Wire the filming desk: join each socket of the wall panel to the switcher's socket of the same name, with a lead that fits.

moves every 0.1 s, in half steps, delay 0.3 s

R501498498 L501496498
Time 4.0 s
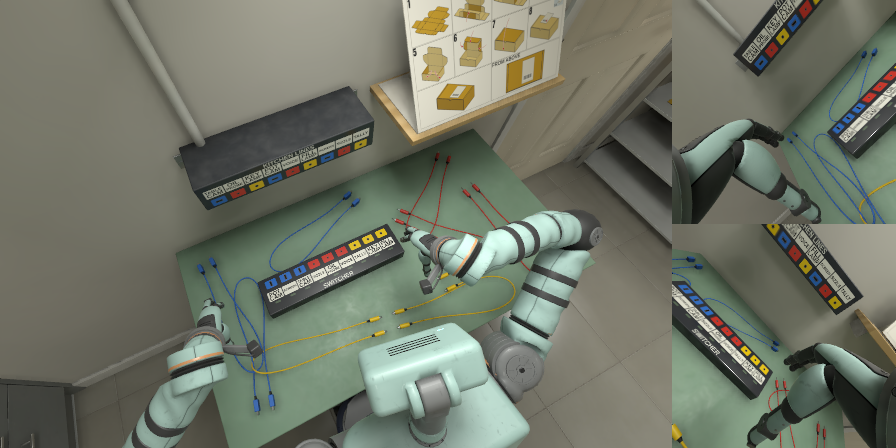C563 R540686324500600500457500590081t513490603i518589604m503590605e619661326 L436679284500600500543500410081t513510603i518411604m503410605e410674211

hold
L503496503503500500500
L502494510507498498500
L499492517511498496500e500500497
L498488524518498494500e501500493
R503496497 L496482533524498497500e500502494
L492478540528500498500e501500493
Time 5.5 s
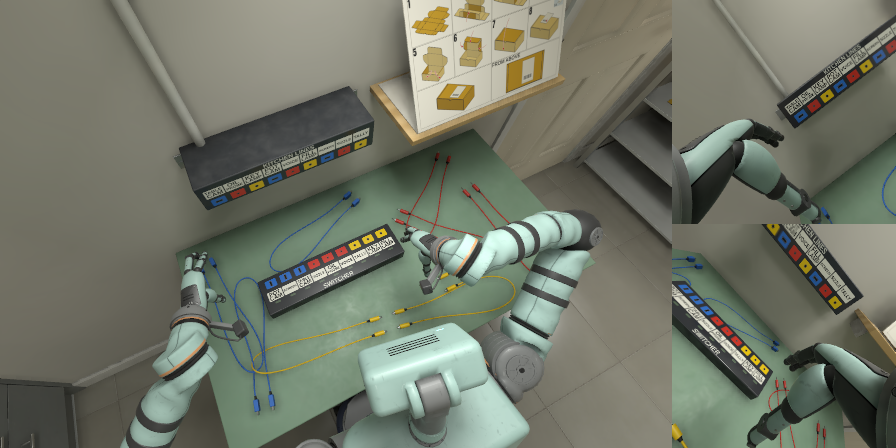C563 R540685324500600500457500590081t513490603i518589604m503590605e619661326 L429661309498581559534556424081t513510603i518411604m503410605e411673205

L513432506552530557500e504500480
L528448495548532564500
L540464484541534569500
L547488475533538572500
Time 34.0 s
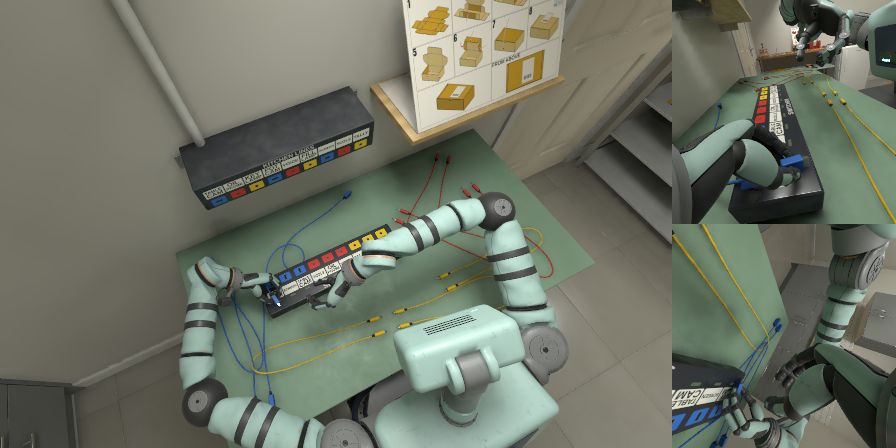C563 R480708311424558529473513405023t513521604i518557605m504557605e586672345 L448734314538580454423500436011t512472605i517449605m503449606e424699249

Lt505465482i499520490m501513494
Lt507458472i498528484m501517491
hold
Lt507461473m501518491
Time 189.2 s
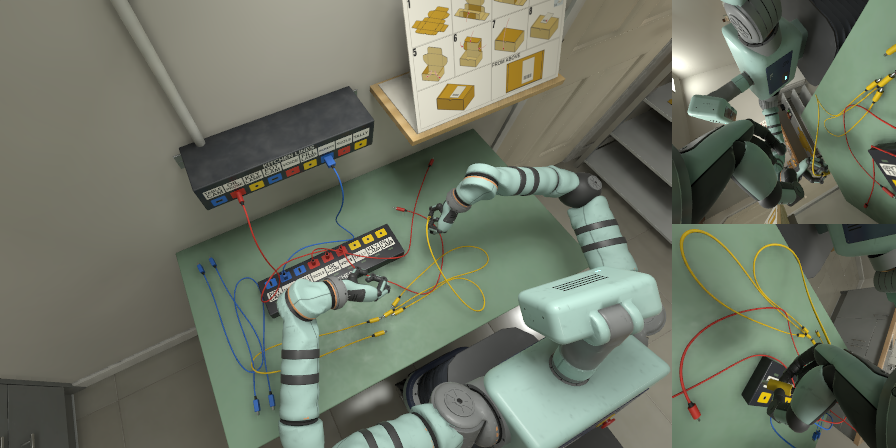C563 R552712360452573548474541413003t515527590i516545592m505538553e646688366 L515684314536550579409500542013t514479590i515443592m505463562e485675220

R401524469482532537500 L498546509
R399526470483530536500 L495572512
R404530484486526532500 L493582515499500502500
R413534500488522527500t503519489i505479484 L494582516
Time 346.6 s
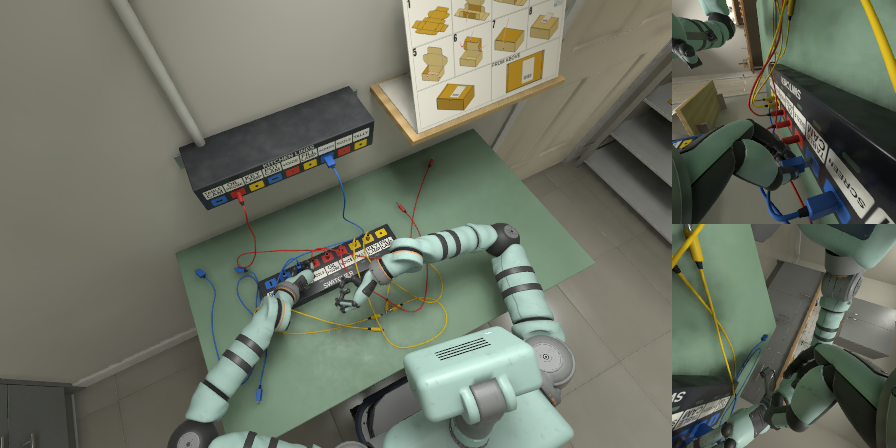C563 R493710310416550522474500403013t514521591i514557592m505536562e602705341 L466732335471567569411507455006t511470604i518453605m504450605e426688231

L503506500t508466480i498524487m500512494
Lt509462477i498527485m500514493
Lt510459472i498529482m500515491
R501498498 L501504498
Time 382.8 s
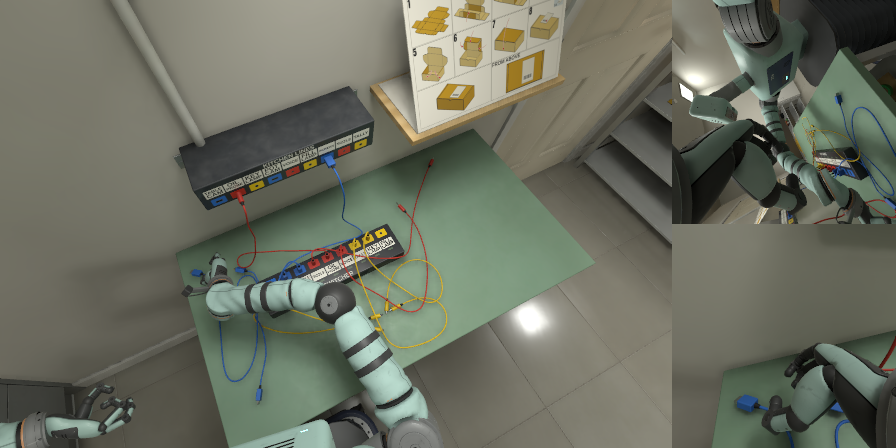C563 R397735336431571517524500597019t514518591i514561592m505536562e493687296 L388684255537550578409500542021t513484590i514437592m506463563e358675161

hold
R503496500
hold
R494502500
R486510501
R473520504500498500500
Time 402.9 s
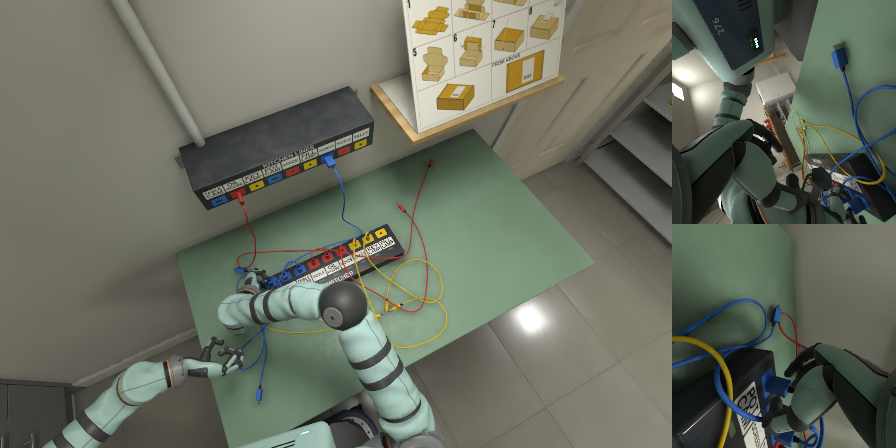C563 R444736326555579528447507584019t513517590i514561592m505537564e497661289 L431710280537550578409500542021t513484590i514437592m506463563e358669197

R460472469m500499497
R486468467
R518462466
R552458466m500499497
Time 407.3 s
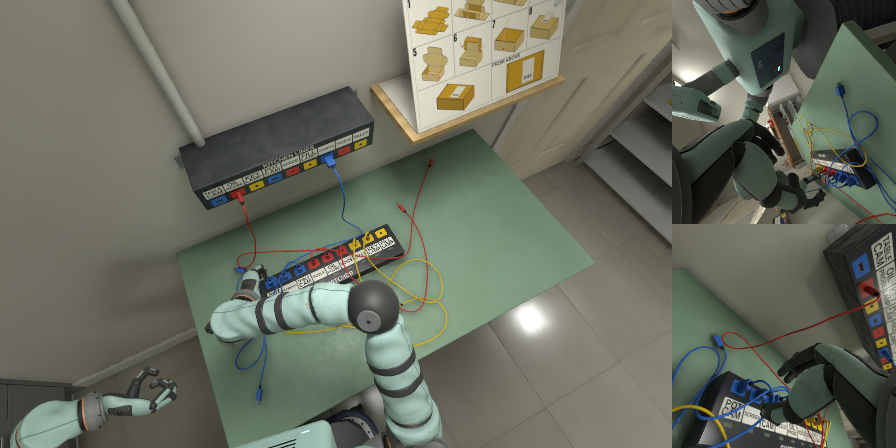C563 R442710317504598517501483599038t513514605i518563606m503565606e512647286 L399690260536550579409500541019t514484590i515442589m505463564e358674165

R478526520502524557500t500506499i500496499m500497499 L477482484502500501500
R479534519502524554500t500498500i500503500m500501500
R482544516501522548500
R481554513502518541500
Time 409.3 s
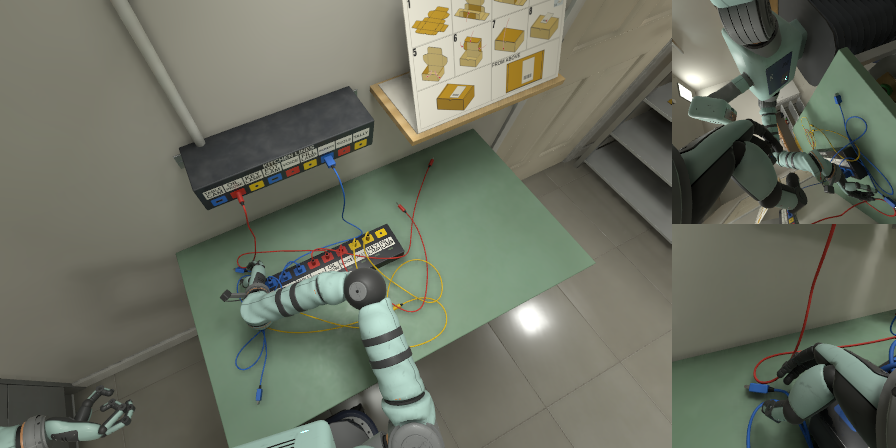C563 R424741335438574527540501592033t513516604i518562605m503562605e509679302 L388684254536550579409500541021t514484590i514438591m505463563e358676160

R488510514
R486504514
R488500508
R492498504
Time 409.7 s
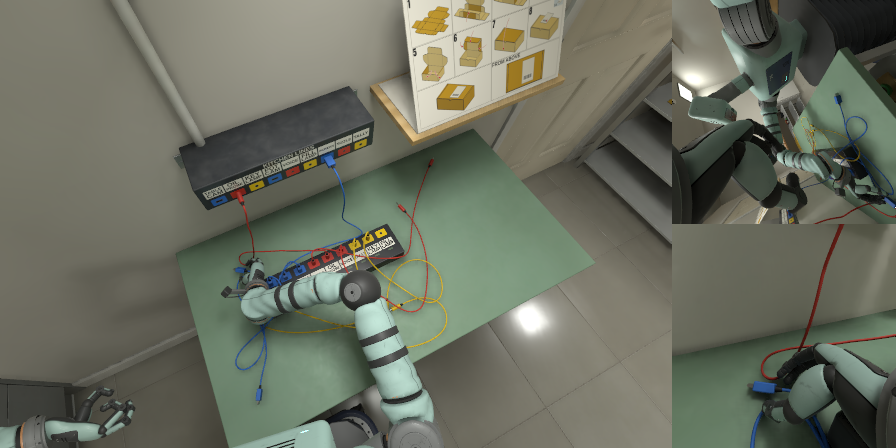C563 R421746339437573526539500592034t513516604i518562605m503563605e507683302 L388684254536549579409500541021t514484590i514438591m505463563e359676160

hold
R500498500
Rm500501501 L503496500
hold
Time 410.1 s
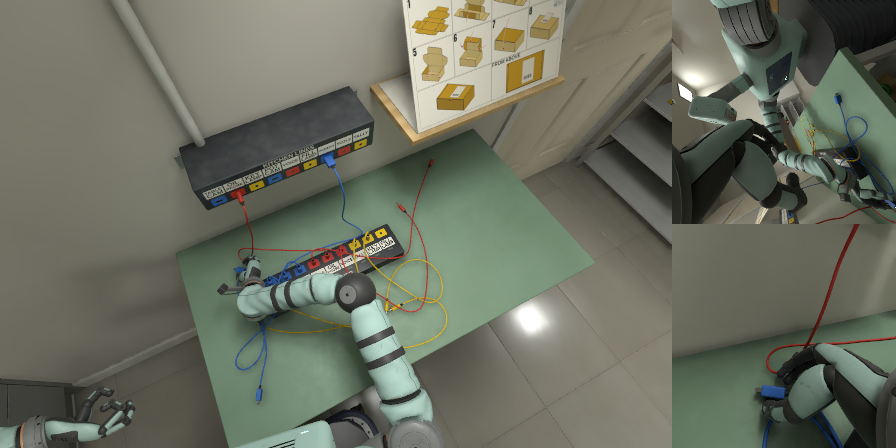C563 R419746341437573527539500592033t513516604i518562605m503562605e505685302 L388684254536549579409500542021t514484590i514438591m505463563e358676160

Rt500502501i500497500m500498501
R503498500t500504500i500495500m500496500
R504498498m500495500
R505498497t500505500i500495500m500495500
Ri500495500m500495500
Rt500504500i500495500m500495500
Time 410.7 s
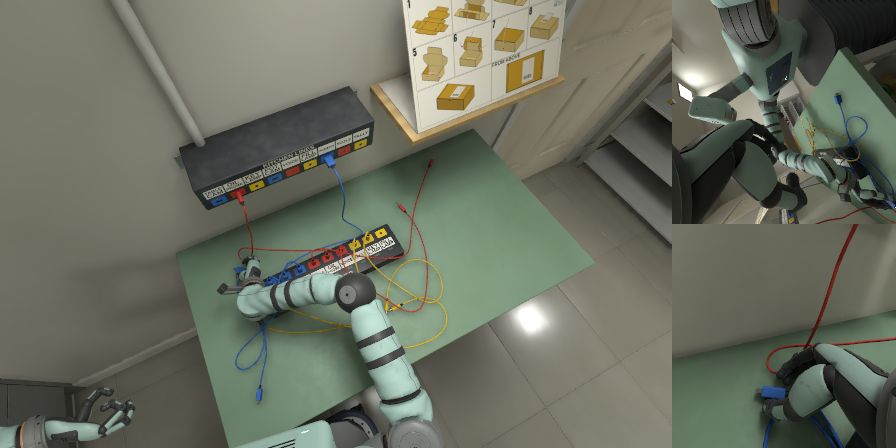C563 R419746341437573527539500592027t513519604i518558605m504559605e505685302 L388684254536549579409500542021t514484590i514438591m505463563e358676160

Rt500504500i500495500m499495500
Rt500504500i500495500m499495500
Rt500504500i500495500m500495500
Rt499504500i500495500m500495500
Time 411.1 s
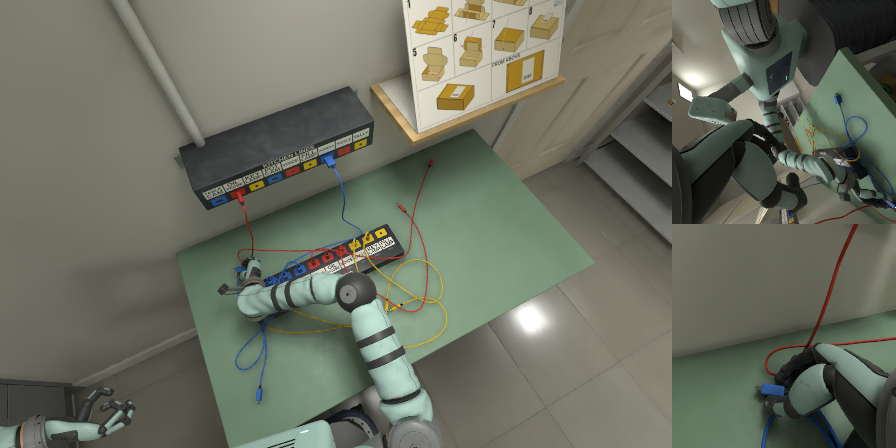C563 R420746341437573527539500592018t513523604i518553605m504554605e505684302 L388684254536549579409500542021t514484590i514438591m505463563e358676160

R503498500t499505500i500494500m500494500
Rt499500500i500494500m500500499
Rt500507498i500495498m500497498
Rt501517494i499489495m500493497
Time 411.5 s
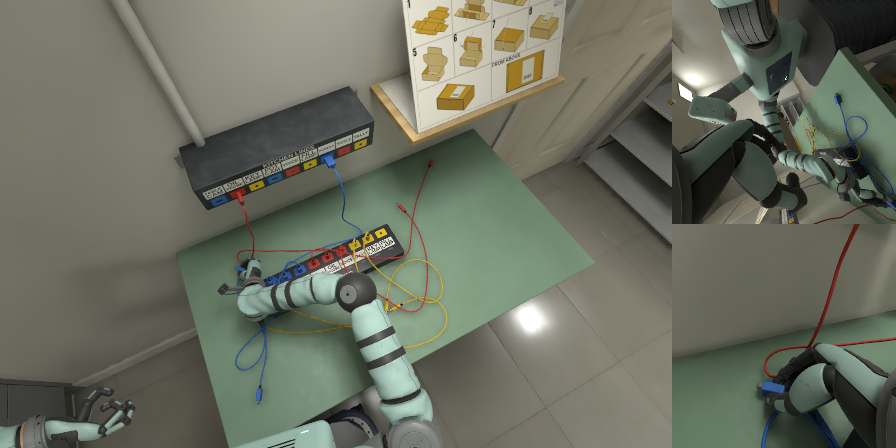C563 R420746341437573527539500592011t513526605i518548606m504550606e506684302 L388684254536549579409500542021t514484590i514438591m505463563e358676160

Rt502526490i499484492m500490496
Rt502520493i499488495m500493498
Rt502521492i500486494m500493497
Rt502519493i502488495m501495498
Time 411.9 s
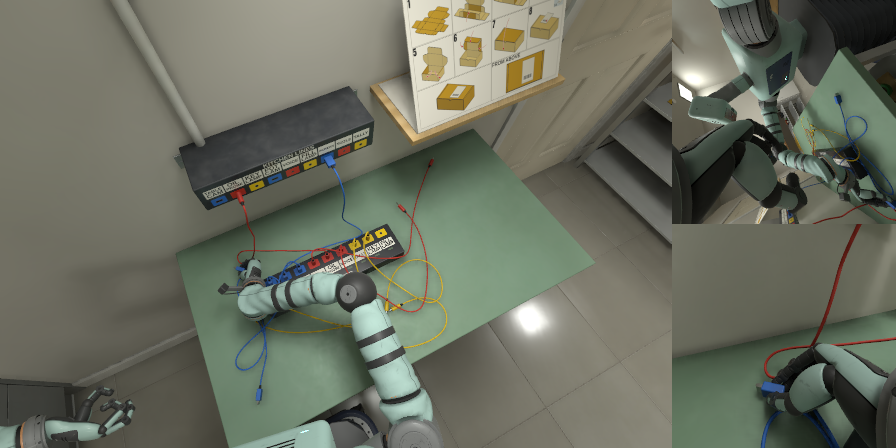C563 R420746341437573527539500592007t512527604i516546605m503548605e506684302 L388684254536549579409500542021t514484590i514438591m505463563e358676160

hold
hold
hold
hold
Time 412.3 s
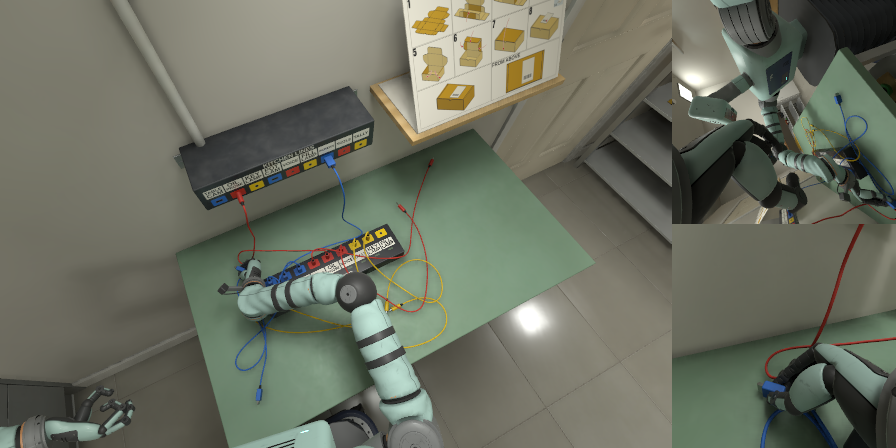C563 R420746341437573526539500592007t513528604i516546606m504548605e506684302 L388684254536549579409500542021t514484590i514438591m505463563e358676160

hold
R503490497
R503480497
R504462498
R508446494497504503500 L506496500
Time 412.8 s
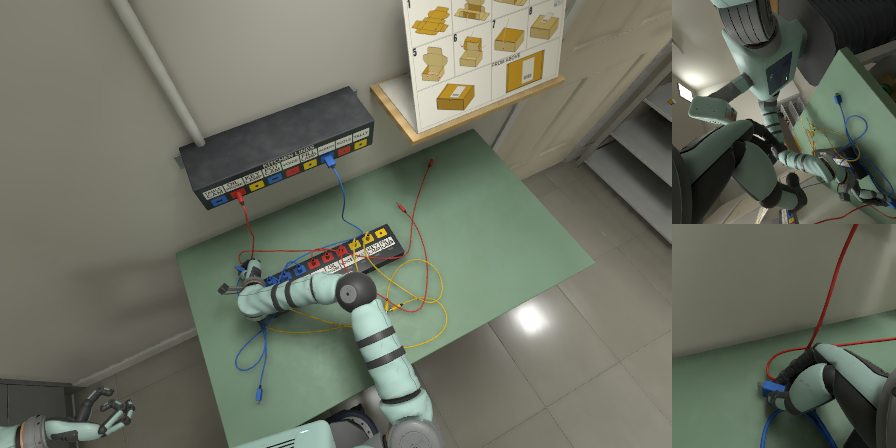C563 R420746340437573526539500592007t513528604i516547606m504548605e506684302 L388684254536549579409500542021t514484590i514438591m505463563e358676160

R517432483492510506500 L513494506
R532422472487516510500 L526494519
R549418457480522515500t502521492i501486494m500493497 L546492536
R562418448476528519500t502523491i501484493 L564488551
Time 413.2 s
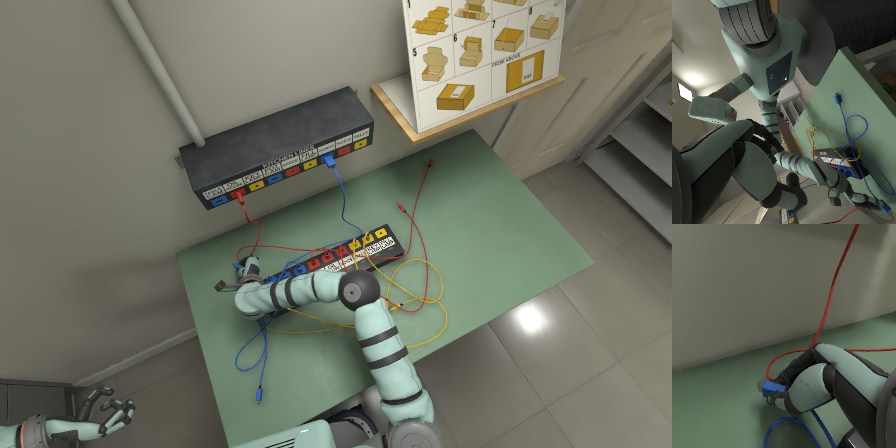C563 R421735339436572527542503591007t513528604i516547606m504548605e509677301 L389684254536549579409500542021t514484590i514438591m505463563e358675161

R570418444471530522500t503525489i500483492m500492496 L579486564e499466570
R576418447468530525500 L587484570500500500500
R580418455467530527500 L590484573
R582418459467530530500 L590484576
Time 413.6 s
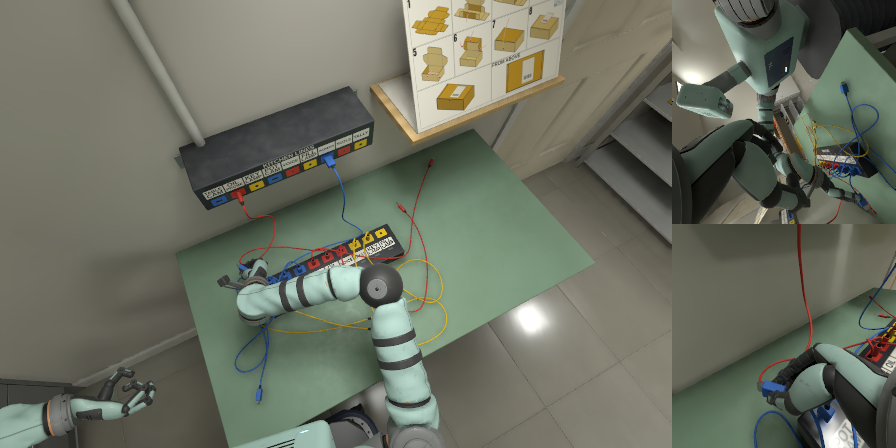C563 R434717328432568527557526578007t513528604i517546606m503548605e522665300 L401682266536550579409500542021t514484590i514438591m505463562e357670172

R585418467466528534500 L589484575
R587416477462526539500 L590484573
R585416493461524543500 L590484573e541468597
R580416507460522547500 L590484573e549470594
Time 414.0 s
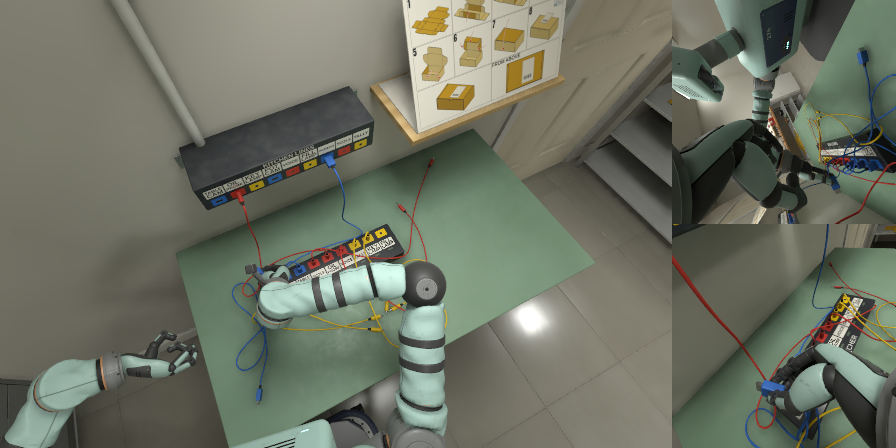C563 R451699320423557528562557555007t513528604i520546605m503548605e543660297 L420679283536551578409500542021t514484590i514438591m505463562e361662192

R569420529462518552500 L590484573e555478593
R554426551464516556500 L589484575e562484594
R535436571468512554500 L587486573
R515446585473510551500 L586486572501500498500
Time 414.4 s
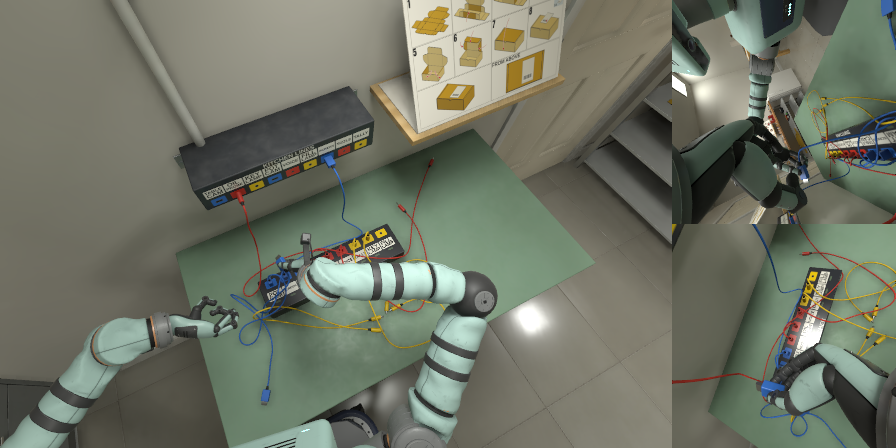C563 R468680322411535528542588524007t513528604i520546605m503548605e565665292 L440677300536551578409500542021t514484590i514438591m505463562e371656212

R495462593479506540500 L578486566
R483474592487504531500 L566488555
R474486577495504519500 L546490539
R473494561499502507500 L528490523
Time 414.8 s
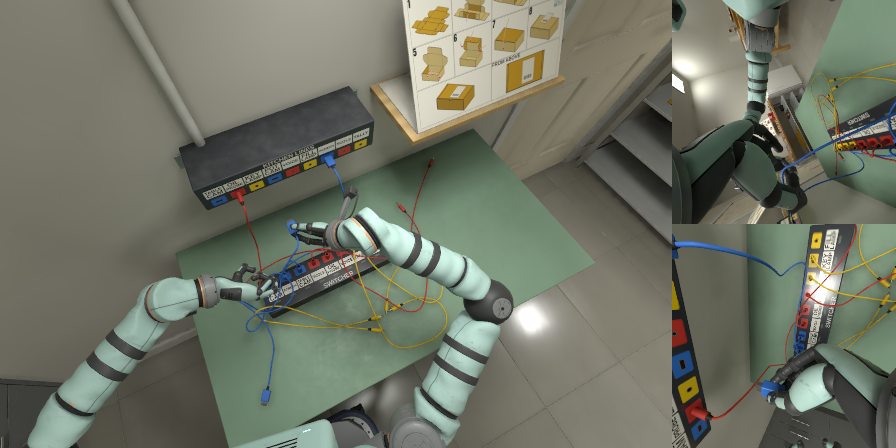C563 R471668343405505530505600499007t513528604i520546605m503548605e568671293 L461674318537551578410500543021t514484590i514438591m505463562e387654230

R478494539e456494518 L512492507
R485496518e470494511
R491498505
Rt502522492i496486494m501492497
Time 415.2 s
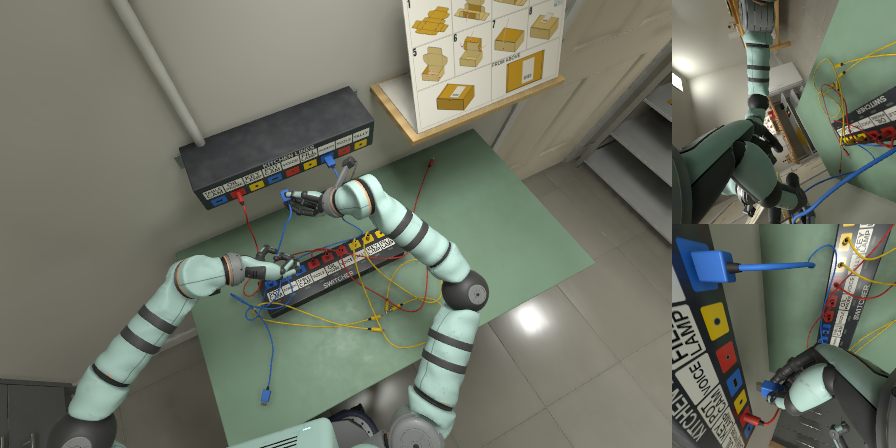C563 R467666356405500531499600497007t513528604i520546605m503548605e559672298 L466673323537551578409500542021t514484590i514438591m505463562e394654236

R500496497t501518493i497488495m500494497
hold
Ri501486494m500494497
Rt501518494
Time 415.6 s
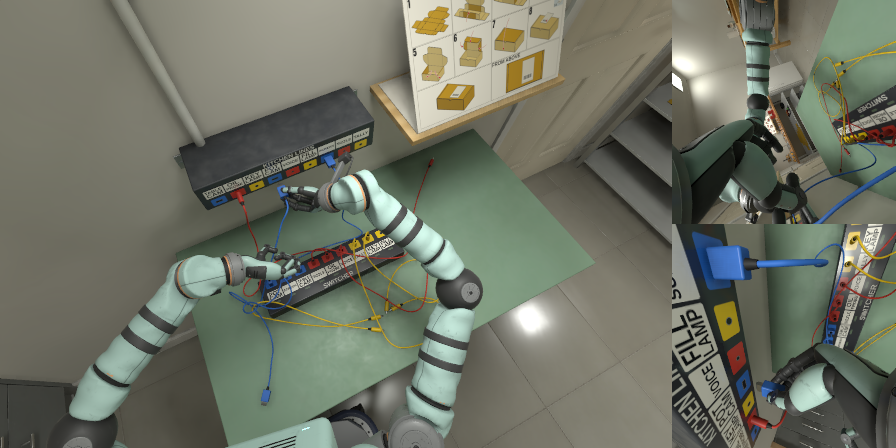C563 R466666357405500531499600497007t513528604i516547606m504548605e558672298 L466673323536550578409500542021t514484590i514438591m505463562e394655236

R497498495
R495496493i497488495 L497496495
R497496495 L495496493
hold
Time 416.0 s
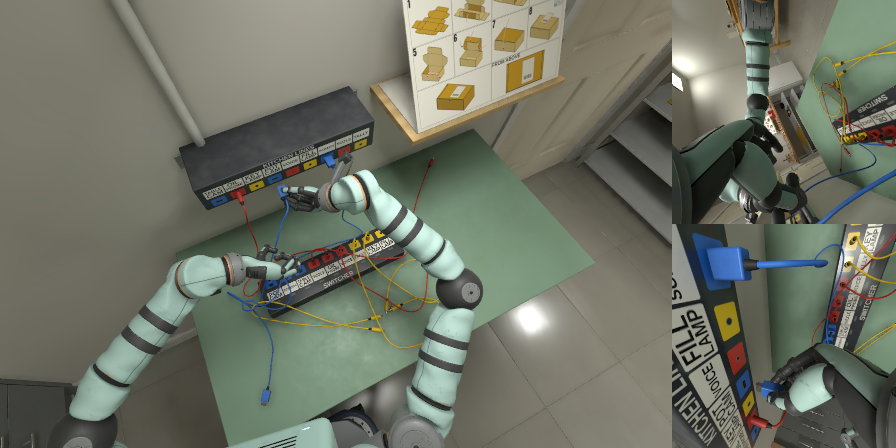C563 R465666357405500531499600497007t513527605i520546605m503549605e558672298 L466673323536550578409500542021t514484590i514438591m505463562e394655236

hold
hold
R497496500497498500500t503522491i498485493m500492496 L500498497
R495496503494498500500t504531484i498479489m501488494
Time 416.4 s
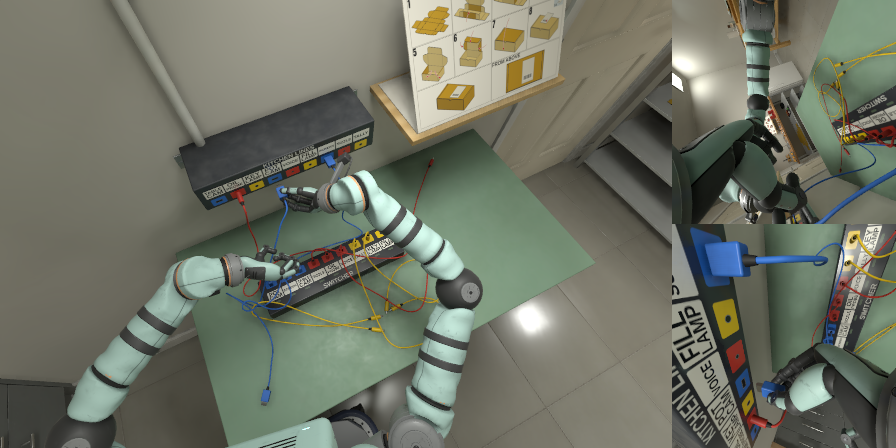C563 R465666356405500531499600497007t513528605i518546606m503549605e557672299 L466673323536550578409500542021t514484590i514438591m505463562e394654236

R491494508493496502500t505533483i499477488
R491494511492496504500i502476487
R494496508493496502500t504532483
R496496502i498477488
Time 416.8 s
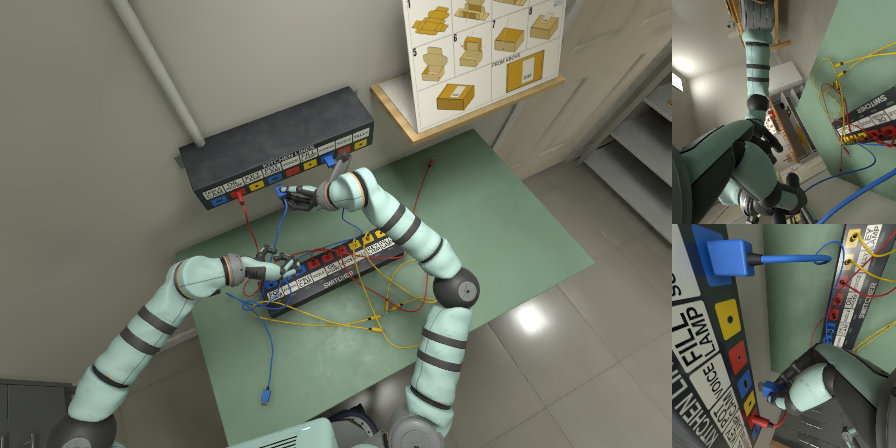C563 R464666358404501529499600493006t513529604i516547606m504548605e555672300 L466673323536550578409500542021t514484590i514438591m505463562e394655236

hold
hold
hold
R498494499501496493500
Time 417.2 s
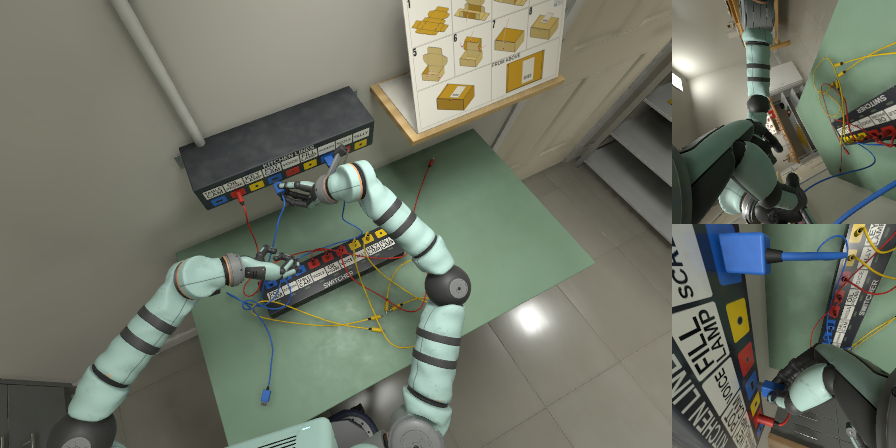C563 R463666359404501527498599490006t513529604i518546606m505548605e552672300 L466673323536550578409500542021t514484590i514438591m505463562e394655236

R497494503502490488500
R497494500502492491500
R498496499
R499496502i497478488m499487493
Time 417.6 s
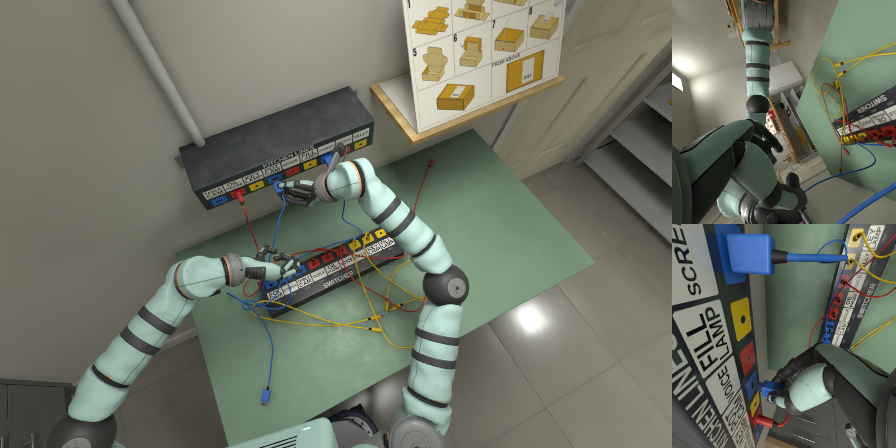C563 R463666360403505524503600491006t513529604i519546606m505549605e549670301 L466673323536550578409500542021t514484590i514438591m505463562e394655236

R497496503
R496496502
R495496503
R496496505t505534482i497477488m499486493
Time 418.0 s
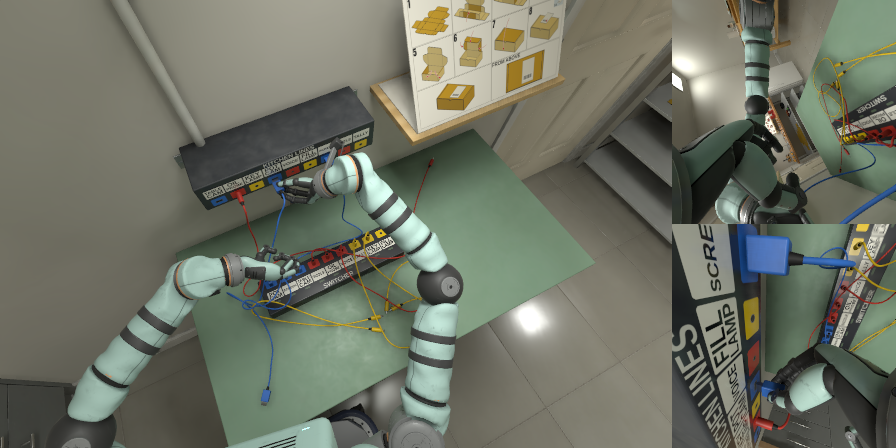C563 R463666361403506522504600491006t513529604i518546606m505548605e547670301 L466673323536550578409500542021t514484590i514438591m505463562e394654236

R493498505t506537478i497474485m499485492
Rt507540474i497471482m499483490
Rt508541472i496470481
R493498502m501484491
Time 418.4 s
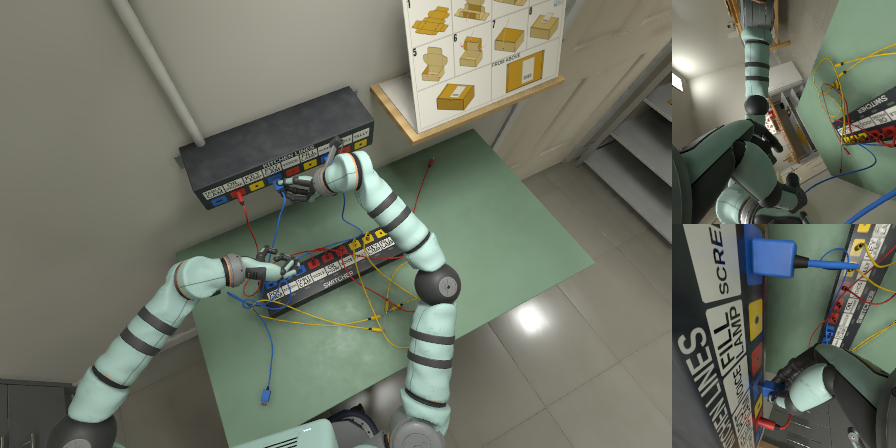C563 R463666362403506522504600491006t512529604i518546606m506548605e546669301 L466673322536550579409500542021t514484590i514438591m505463562e394655236

Rm502485492
hold
Rm501483491
R491498505
